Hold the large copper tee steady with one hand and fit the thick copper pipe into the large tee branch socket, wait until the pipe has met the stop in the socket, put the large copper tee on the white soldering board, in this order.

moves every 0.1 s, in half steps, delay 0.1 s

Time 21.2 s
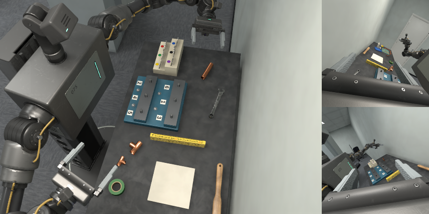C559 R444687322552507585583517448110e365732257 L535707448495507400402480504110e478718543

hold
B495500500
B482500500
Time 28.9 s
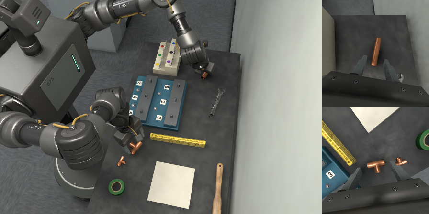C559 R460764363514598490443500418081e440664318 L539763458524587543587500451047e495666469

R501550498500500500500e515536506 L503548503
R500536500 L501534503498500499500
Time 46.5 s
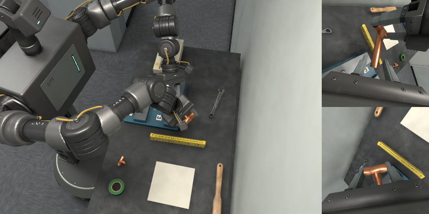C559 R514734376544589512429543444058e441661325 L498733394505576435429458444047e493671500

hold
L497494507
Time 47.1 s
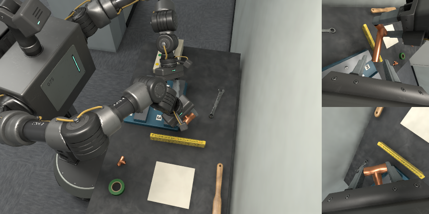C559 R514734376544589512429543444058e441661325 L497728401507577436428460444047e490668507

R494500472497492503500 L506464560516500481500
R492502450493486506500e486490475 L517468560519500478500
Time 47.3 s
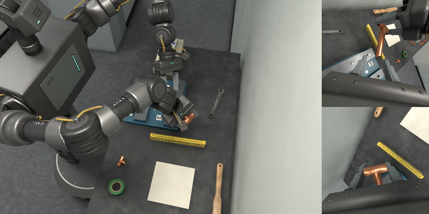C559 R514734374542590512430541442058e440661323 L497725407512580441425468442047e487663510

R490502432492482510500e482488469 L525470561522500476500
R489502418491478512500e480490464 L531472559522500476500
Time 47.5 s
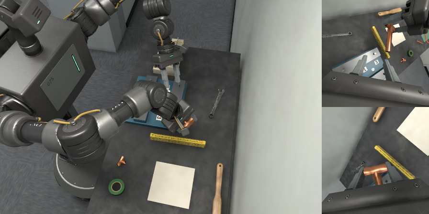C559 R513735367538592512433537436058e438659320 L500721414519582447423479440047e484659512

R487500407489476511500 L530476555519500478500
R485502400487474510500 L527480547516500481500
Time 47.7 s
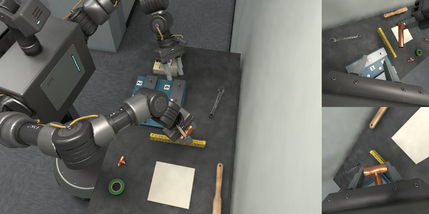C559 R512735357534593512438532429058e436658316 L503719420526584453421490439047e481656514

R485504400485472511500 L520486536512498485500
R487512401485472511500 L513492522508498490500
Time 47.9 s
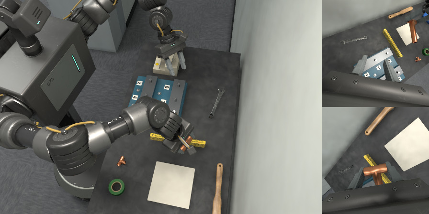C559 R510736346529595510444525421058e434658313 L506717424531585457421497439047e480655515

R487522402486474509500 L507496509
R487542411484474509500 L503498503503500499500
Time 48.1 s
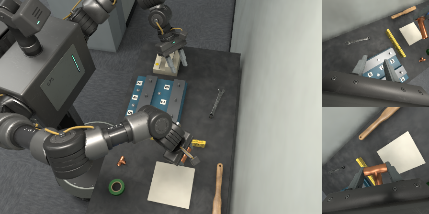C559 R509738336524597508452519414058e433658310 L506716425533585458421500438047e480654515

R489560425484474509500
R493576441484472507500
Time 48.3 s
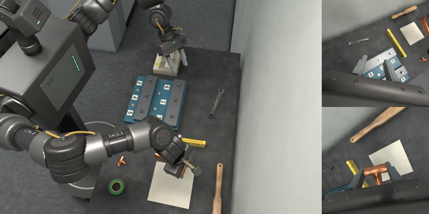C559 R507746326520598504463511408058e434661309 L507716425533585458421500438047e480654515

R494586461483472504500
R496584477483476504500e521550502
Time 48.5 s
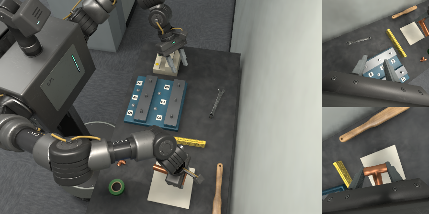C559 R507753322518598501470506405058e435665309 L507716425533585459421500438047e480654515

R497572490488482504500e519552501
R499556497493490502500e513544499
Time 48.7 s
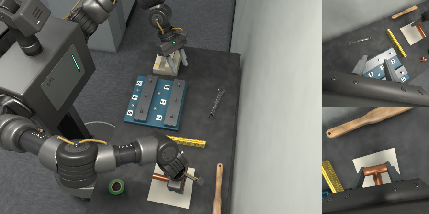C559 R507763321517599497478501402058e438671309 L507716425533585458421500438047e480654515

R500540500496496500500e509534499
R498530499498498499500e505524498
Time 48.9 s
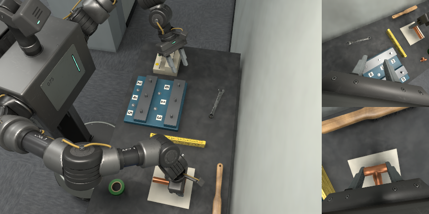C559 R507766321517599496479500402058e439675309 L507716425533585459421500438047e480654515

R499522502
R500512500
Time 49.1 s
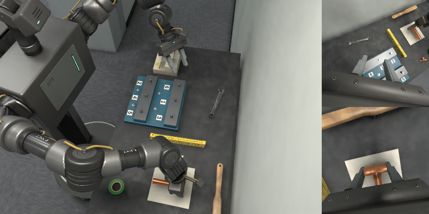C559 R507769321517598496479500402058e439677309 L507716425533585458421500438047e480654515

hold
hold
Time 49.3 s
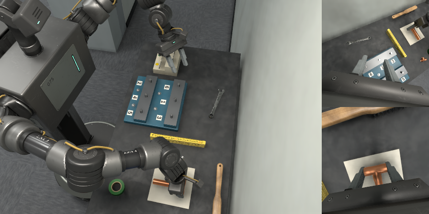C559 R507770321517598496479500402058e439677309 L507716425533585458421500438047e480654515

hold
R500500500500500500523
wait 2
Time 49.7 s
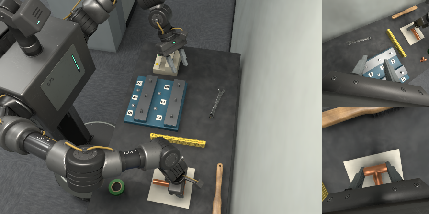C559 R507770321517598496479500402063e439677309 L507716425533585458421500438047e480654515

R499500502
hold
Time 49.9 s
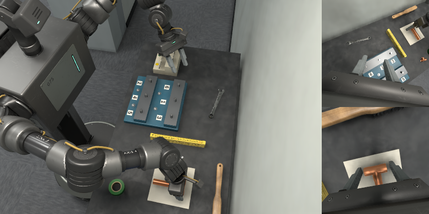C559 R507770321517598496479500402081e439677309 L507716425533585458421500438047e480654515

hold
R498488499
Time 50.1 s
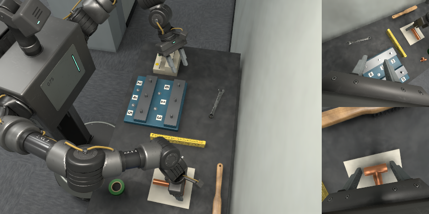C559 R507770321517598496479500402081e439677309 L507716425533585458421500438047e480654515

R496466500
R493442502
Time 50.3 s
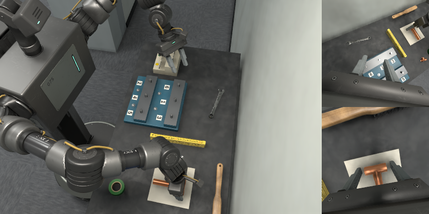C559 R506767321517598496479500402081e438675308 L507716425533585458421500438047e480654515

R490422503
R486410503
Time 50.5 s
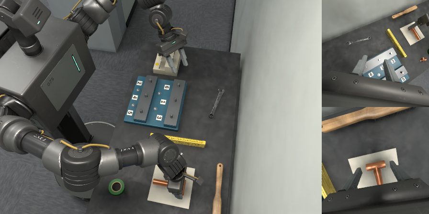C559 R506758321517598496479500402081e437670308 L507716425533585458421500438047e480654515

R481408504
R481414505
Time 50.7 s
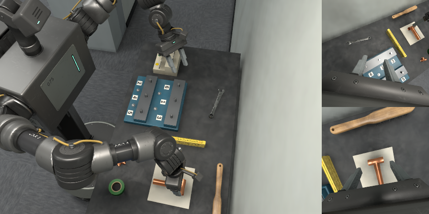C559 R503746322518598496479500402081e434663307 L507716425533585458421500438047e480654515

R479422505
R481434504
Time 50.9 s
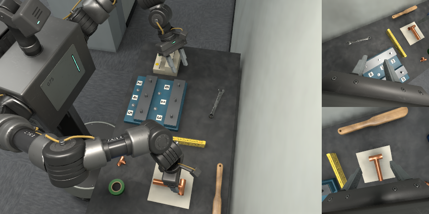C559 R501740322518598496479500402081e431658307 L507716425533585458421500438047e480654515

R486448503
R490468503
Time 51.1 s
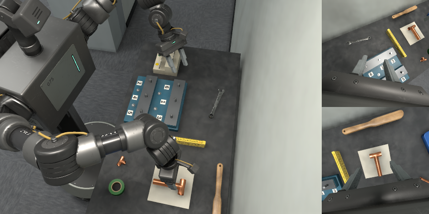C559 R500733323518598496479500402081e429654307 L507716425533585458421500438047e480654515

hold
hold
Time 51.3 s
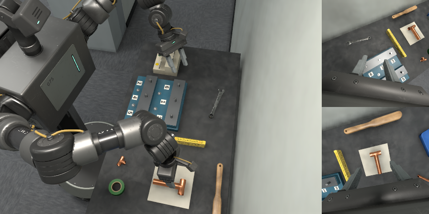C559 R499732323517598496479500402081e429653307 L507716425533585458421500438047e480654515

hold
hold
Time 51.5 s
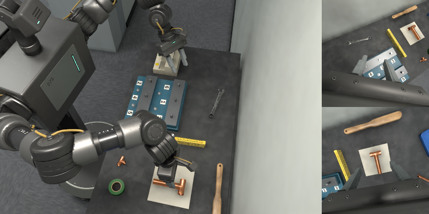C559 R499732323517598496479500402081e429653307 L507716425533585458421500438047e480654515

hold
hold
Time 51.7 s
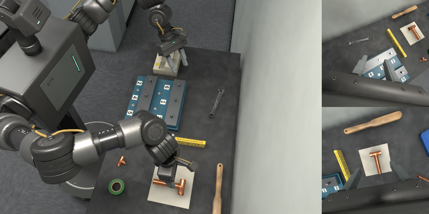C559 R499732323517598496479500402081e429653307 L507716425533585458421500438047e480654515

hold
hold
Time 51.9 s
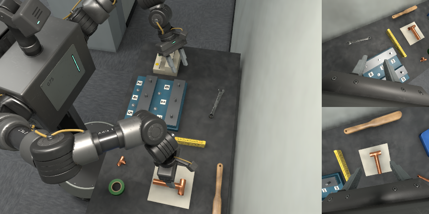C559 R499732323517598496479500402081e429653307 L507716425533585458421500438047e480654515

hold
hold
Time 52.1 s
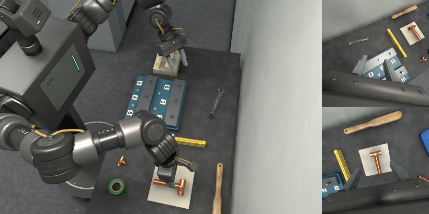C559 R499732323517598496479500402081e429653307 L507716425533585458421500438047e480654515

hold
hold
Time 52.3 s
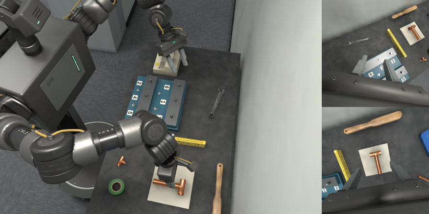C559 R499732323517598496479500402081e429653307 L507716425533585458421500438047e480654515

hold
hold
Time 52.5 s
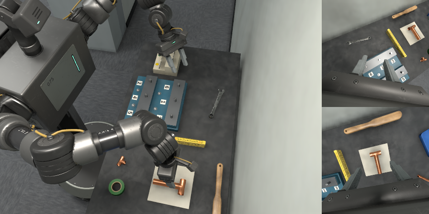C559 R499732323517598496479500402081e429653307 L507716425533585458421500438047e480654515

hold
hold
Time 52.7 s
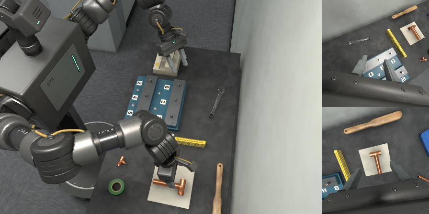C559 R499732323517598496479500402081e429653307 L507716425533585458421500438047e480654515

done
